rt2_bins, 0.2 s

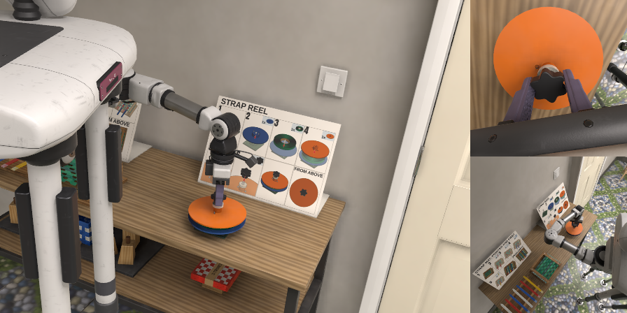R 446 -394 100, 0 0 -100, -100 -9 0, 39. Base. Camera -842 -458 872, 90 2 -44, 7 -99 9

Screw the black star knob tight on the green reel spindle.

0 128 128 128 127 127 86 130 128 128 128
